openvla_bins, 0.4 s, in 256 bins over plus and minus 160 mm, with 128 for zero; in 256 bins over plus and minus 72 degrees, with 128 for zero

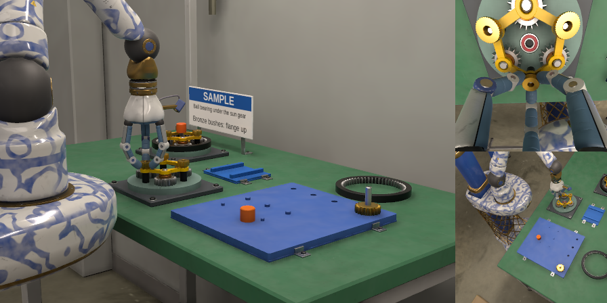R -180 21 1406, 0 97 23, 9 23 -97, 20, tips 0 -19 147, 15 9 147, -15 9 146. Base. Camera 1223, 0 -98 -22

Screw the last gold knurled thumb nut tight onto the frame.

128 128 128 128 88 119 44 128 115 133 141 138 135 115 138 135 128 128 128
